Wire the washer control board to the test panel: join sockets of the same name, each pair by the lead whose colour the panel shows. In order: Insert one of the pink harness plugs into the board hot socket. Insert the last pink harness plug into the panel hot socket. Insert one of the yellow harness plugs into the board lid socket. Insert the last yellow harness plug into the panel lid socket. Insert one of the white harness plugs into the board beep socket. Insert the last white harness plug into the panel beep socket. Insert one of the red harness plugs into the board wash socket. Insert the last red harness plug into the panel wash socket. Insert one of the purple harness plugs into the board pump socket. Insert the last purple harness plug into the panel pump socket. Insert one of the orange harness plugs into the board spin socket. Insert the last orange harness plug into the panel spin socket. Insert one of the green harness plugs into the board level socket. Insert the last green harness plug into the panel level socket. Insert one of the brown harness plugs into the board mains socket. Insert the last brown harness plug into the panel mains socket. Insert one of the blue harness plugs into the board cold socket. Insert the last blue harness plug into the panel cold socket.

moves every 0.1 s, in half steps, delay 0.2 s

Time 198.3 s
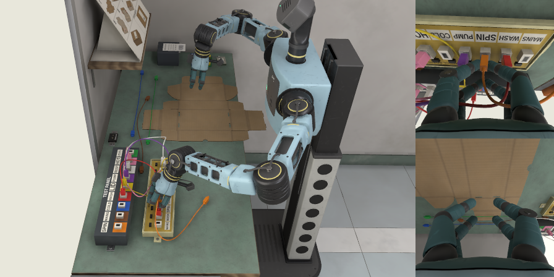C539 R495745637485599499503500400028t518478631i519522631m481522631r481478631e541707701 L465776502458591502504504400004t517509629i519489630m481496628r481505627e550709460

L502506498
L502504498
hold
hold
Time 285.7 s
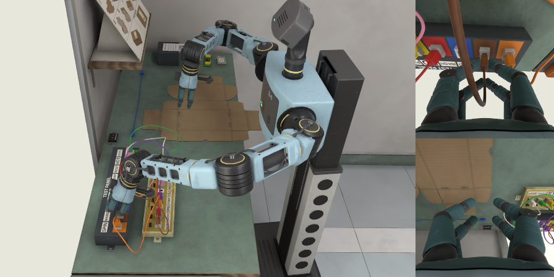C539 R485745604485599499503500400028t519478631i519522631m481522631r481478631e523707672 L434768485459591502505504400005t519509630i519489630m481496628r481505628e524696454

hold
L502530496
L502538496
L502538496t500469479i500543464
hold
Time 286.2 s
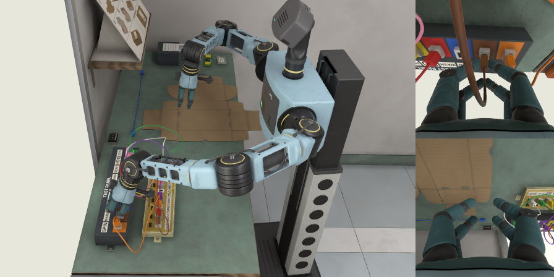C539 R485745604485599499503500400028t519478631i519522631m481522631r481478631e523707672 L434768485459591502505504400005t519509630i519489630m481496628r481505628e524697454

L500518496
L500508496
L500504498
hold
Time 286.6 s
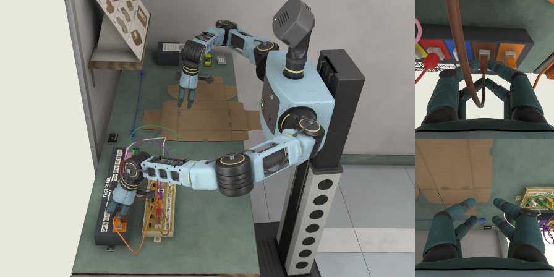C539 R485745604485599499503500400028t519478631i519522631m481522631r481478631e523707672 L434769485459591502505504400004t518509629i519488630m481496628r481505628e523698455

hold
hold
hold
R498508498498490502500t500502500i500496499m500496499r500504499 L502508498t500483492i500526486m500521487r500479487
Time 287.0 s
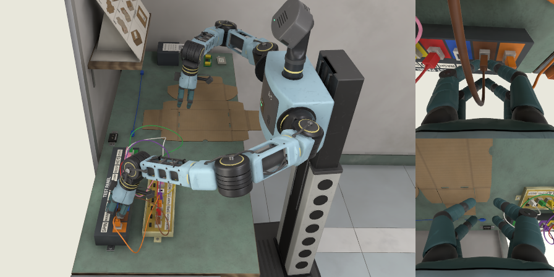C539 R484745604485599499503500400028t519478631i519522631m481522631r481478631e523707672 L434769485459591502505504400005t519509629i519488630m481496628r481505628e524697454

R492516496496478504500t500510497i500483494m500483494r500517494 Lt500499500i500499500m500501500r500501500
R484530494492456508500t500503500i500494499m500494499r500506499 L504502498t500502500i500498500m500498500r500502500
R474544492490438510500t500512496i500482493m500482493r500518493 L508492498t500504500i500496500m500496500r500504500
R468554490486424514500t500497502i500507503m500508503r500493503 L516472498t500504500m500496500
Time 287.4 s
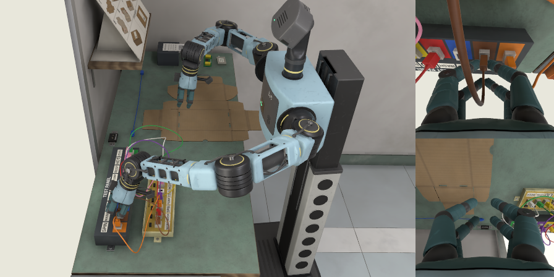C539 R483747603484599496513498401012t519484629i519512628m481512628r481488628e525707673 L434769485459591502505504400009t519510630i519485631m481494629r481507629e524697454

R466560490484416516500 L526446498t500500499i500501500m500500499r500499500e520464482
R466562490484412518500 L540420499t500507500i500494500m500490501r500509501e530456474
R466562490484410518500m500506502r500494502 L548400497t500508501i500495500m500489502r500511502e540450469
R462564489484410518500 L558390495500500498500m500489502r500511502
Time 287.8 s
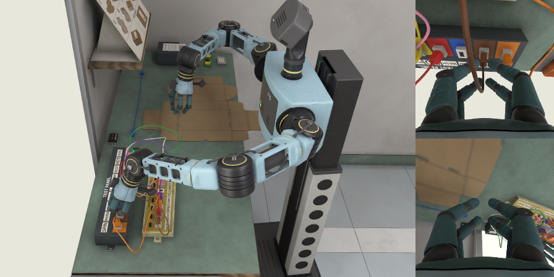C539 R478756601482596480554493416019t519482631i519517630m481517630r481483630e529709676 L437762485459591502505504400014t519514629i519483631m481491628r481510628e527693451

R462564487482408518500 L564390491500500496500t500504501m500493501r500507501
R462566487482408518500 L580408477498500490500m500496501r500504501
R460564487482410518500 L595436461498502484500
R456564485484416518500 L615470442498502476500m500498501
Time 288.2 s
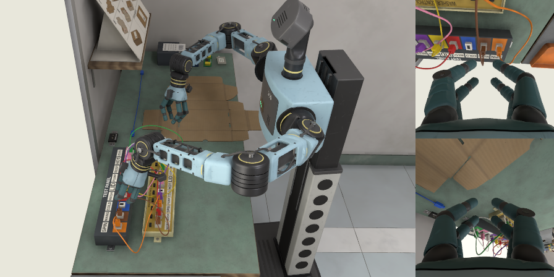C539 R472766599488593464588493453022t519481631i519519631m481520631r481481631e530711675 L447745484460592501505503400026t519521631i519479631m481480630r481520630e535686445

R450562481486424516500 L627496428498504470500e583506451
R436560477490442512500 L631514420496502468500t500501500e585512455
R422556475492460508500e433538439 L625522422496504468500
R410550473 L605520438498502472500
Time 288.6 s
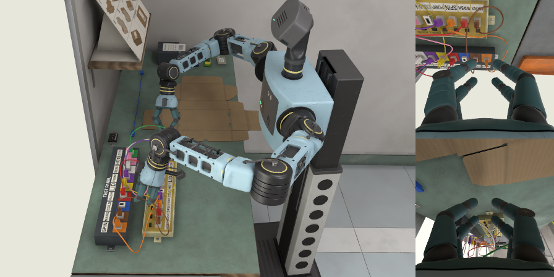C539 R464775596499589454600498494022t519481631i519519631m481520631r481481631e523718670 L465742474472596500504502400027t519521631i519479631m481478631r481521631e549687437

R404542475 L579516453498502478500
R404532479 L548510473
R408522483
R414514489 Lr500501500
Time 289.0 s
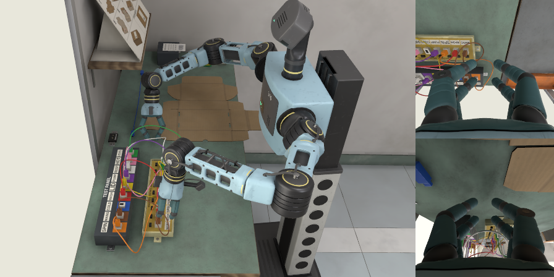C539 R449782592503587452600499504022t519481631i519519631m481520631r481481631e512723659 L479745465483599500503500400028t519522631i519479631m481478631r481521631e558690433

R420508491
R436506493
R454502495 L502502500
R474502498
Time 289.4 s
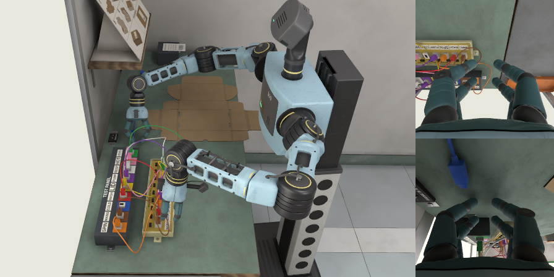C539 R436784591503587452600499504022t519481631i519519631m481520631r481481631e505725647 L481745464485599499503500400028t519522631i519479631m481478631r481522631e559690433

hold
R496500500
hold
hold
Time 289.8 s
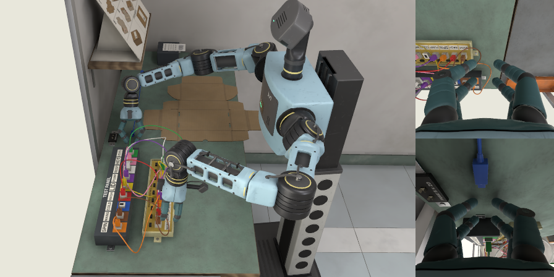C539 R432784590502588452600500504022t519481631i519519631m481520631r481481631e503725643 L481745464485599499503500400028t519522631i519479631m481478631r481522631e559690433

hold
R502502510
R500502522
R499504536502500500500
R497504544
R499504544
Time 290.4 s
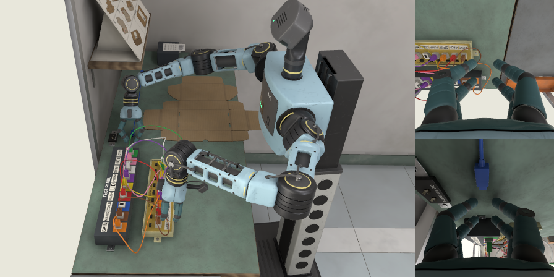C539 R432784592502588452600500504022t519481631i519519631m481520631r481481631e503725644 L481745464485599499503500400028t519522631i519479631m481478631r481522631e559690433

R499504540
R502504534
R502504528t500505500i500495500m500495500r500505500
R502504518
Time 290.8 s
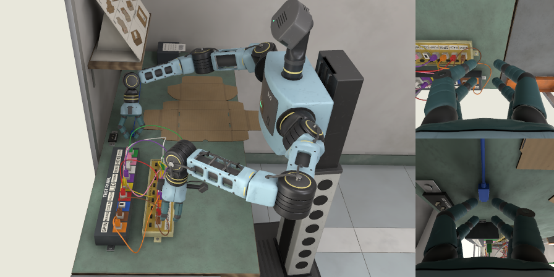C539 R432785599502588453600500504022t519481631i519519631m481520631r481481631e503724645 L481745464485599499503500400028t519522631i519479631m481478631r481522631e559690433

Rt500505500m500495500r500505500
Rt500505500i500495500m500495500r500505500
Rt500506498i500491497m500491497r500509497
Rt500518491i500473486m500474486r500526486
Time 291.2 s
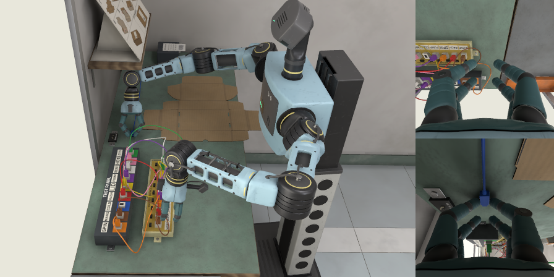C539 R431785601502588453600500504014t518485631i519515631m481514631r481486631e504724646 L481745464485599500503500400028t519522631i519479631m481478631r481522631e559690433

Rt500527484i500462474m500464475r500536474
R510502498t500523487i500465478m500473482r500527481
R522498496t500521489i500467479m500476484r500525483e510492520
R546494495t501520490i500468480m500477485r500524484
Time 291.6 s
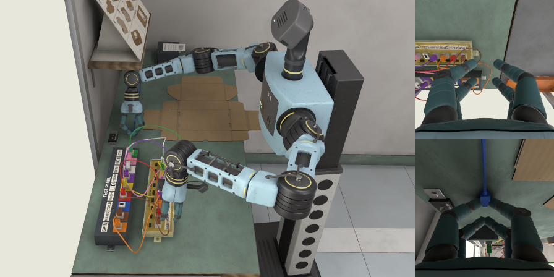C539 R432785601502588453600500504008t518489630i519513630m481505628r481495628e504724647 L481745464485599499503500400028t519522631i519479631m481478631r481522631e559690433

R572488495t501518491i500471483m500480487r500521487
R598482495t500512495i500479490m500488494r500513493
R616472496i500478489
R628454498498502498500t500514494i500475487m500484491r500516491
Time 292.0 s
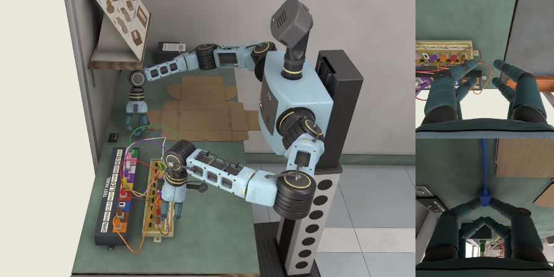C539 R440783601501588453600500503009t519488630i519513631m481505628r481495628e510723656 L480745464485599500503500400028t519522631i519479631m481478631r481522631e559690433

R630436502498506494500t500517492i500472485m500481489r500519489
R620410506494520486500t500518491i500470483m500479487r500521487
R606386512492536474500t500519491i500470482r500522486
R586362515489554462500t500518491i500470483r500521487
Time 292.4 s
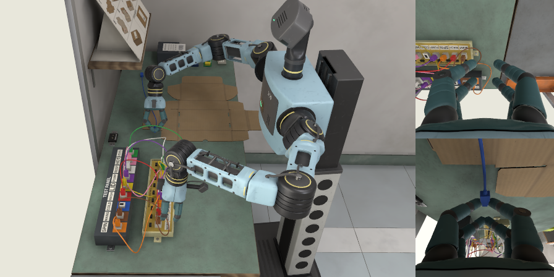C539 R460774601501588452600499499009t518488630i519513631m481505628r481495628e523718670 L481745464485599500503500400028t519522631i519479631m481478631r481522631e559690433

R572344517487568450500
R564336513485576444500
R562330509485580438500
R562330501485580436500
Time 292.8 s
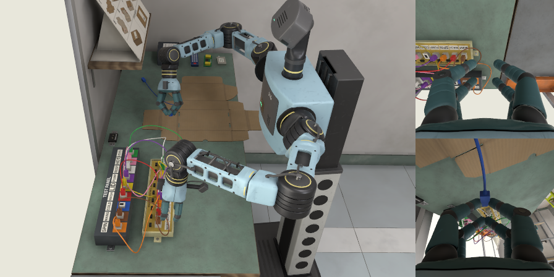C539 R471755603502585447594480472008t518488630i519513630m481505628r481495628e531711676 L481745464485599499503500400028t519522631i519479631m481478631r481522631e559690433

R564334495485580434500t500517492i500471484m500480488r500520488
R566350479485578432500
R569376457485576430500 L504500502
R573420423485574428500 L508492512500500502500
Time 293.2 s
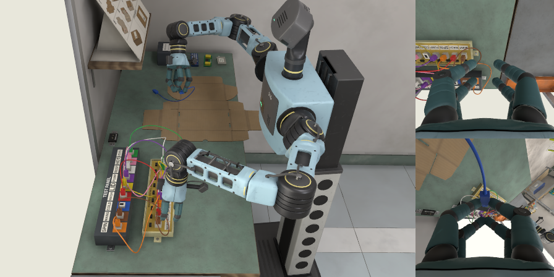C539 R482725602505578438556446437009t518488630i519513630m481505628r481495628e539702680 L481745464485599499503500400028t519522631i519479631m481478631r481522631e558690433

R576462393487574426500 L516482526500498504500
R576500367487572424500e468504490 L527464550500496508500e506496500
R572524353487570422500e450512481 L541446575500496512500e510488500
R556542347487568422500e426520467 L553430597498494516500e508478502
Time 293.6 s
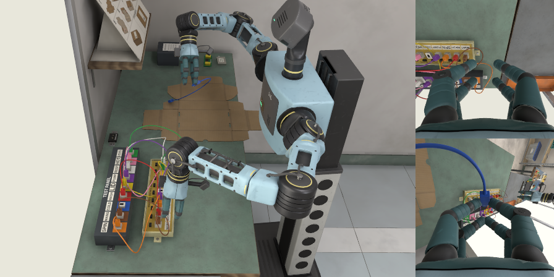C539 R493716587507572431503430428009t518488630i519513630m481505628r481495628e538701680 L482742468483599499504500400028t519522631i519479631m481478631r481522631e559690432

R538556345487566420500e409532453 L560420611498494518500e500466508
R516570342487564418500e393542432 L562414619498494518500
R498580342489562416500e389548418 L564414621500494518500
R488586342489560416500e393552404 L562418623500494518500
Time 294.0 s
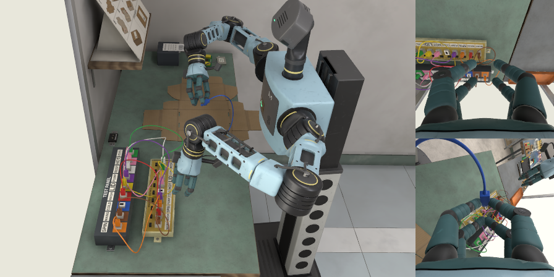C539 R499723563510564424449437441009t518488630i519513630m481505628r481495628e525706673 L490730484474596497507499400028t519522631i519479631m481478631r481522631e560686433

R484588344491558416500e403554397 L560424623500494518500
R484586348491556416500e416554389 L550440623500494518500
R486582358493552420500 L538458617502494516500
R488568382495542434500 L523480600502496512500
